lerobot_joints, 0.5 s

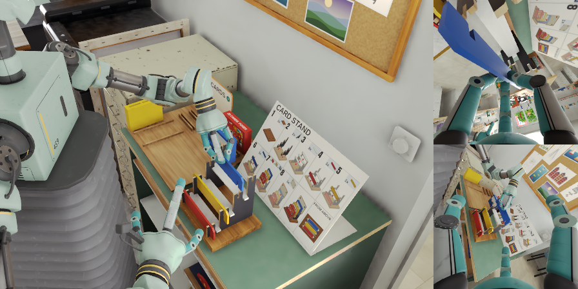R joints 23 55 -2 103 164 -93 43, 423 -252 365, 8 99 -11, 97 -5 25, 142, tips 0 -82 147, 71 41 147, -71 41 147. L joints 52 27 -39 114 99 -115 -48, 528 71 232, 32 -46 -83, 83 55 2, 2, tips 0 11 147, 6 -5 145, -6 -5 145. Torso joints 451. Base. Camera 527 -798 1017, -2 76 -64, 100 3 1
{"right_j1.pos": 22.9, "right_j2.pos": 55.3, "right_j3.pos": -1.8, "right_j4.pos": 103.0, "right_j5.pos": 164.2, "right_j6.pos": -92.8, "right_j7.pos": 43.5, "right_grip.pos": 100, "right_thumb_x.pos": 0.0, "right_thumb_y.pos": -81.9, "right_thumb_z.pos": 146.7, "right_index_x.pos": 70.7, "right_index_y.pos": 40.8, "right_index_z.pos": 146.7, "right_middle_x.pos": -70.7, "right_middle_y.pos": 40.8, "right_middle_z.pos": 146.7, "left_j1.pos": 51.9, "left_j2.pos": 27.5, "left_j3.pos": -39.2, "left_j4.pos": 113.5, "left_j5.pos": 99.3, "left_j6.pos": -115.0, "left_j7.pos": -48.1, "left_grip.pos": 1, "left_thumb_x.pos": 0.0, "left_thumb_y.pos": 11.3, "left_thumb_z.pos": 146.6, "left_index_x.pos": 5.8, "left_index_y.pos": -4.9, "left_index_z.pos": 145.1, "left_middle_x.pos": -5.8, "left_middle_y.pos": -4.9, "left_middle_z.pos": 144.9, "t1.pos": 451.4, "forward.pos": 0.0, "left.pos": 0.0, "turn_left.pos": 0.0}

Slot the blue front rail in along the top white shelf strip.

{"right_j1.pos": 22.8, "right_j2.pos": 55.2, "right_j3.pos": -1.8, "right_j4.pos": 102.9, "right_j5.pos": 164.2, "right_j6.pos": -92.9, "right_j7.pos": 43.4, "right_grip.pos": 100, "right_thumb_x.pos": 0.0, "right_thumb_y.pos": -81.8, "right_thumb_z.pos": 146.7, "right_index_x.pos": 70.7, "right_index_y.pos": 40.8, "right_index_z.pos": 146.8, "right_middle_x.pos": -70.7, "right_middle_y.pos": 40.8, "right_middle_z.pos": 146.8, "left_j1.pos": 48.9, "left_j2.pos": 26.9, "left_j3.pos": -38.5, "left_j4.pos": 113.3, "left_j5.pos": 96.2, "left_j6.pos": -113.8, "left_j7.pos": -50.5, "left_grip.pos": 2, "left_thumb_x.pos": 1.0, "left_thumb_y.pos": -8.7, "left_thumb_z.pos": 134.6, "left_index_x.pos": -5.2, "left_index_y.pos": 9.1, "left_index_z.pos": 136.1, "left_middle_x.pos": 5.2, "left_middle_y.pos": 8.1, "left_middle_z.pos": 135.8, "t1.pos": 451.8, "forward.pos": 0.1, "left.pos": 0.1, "turn_left.pos": 0.0}
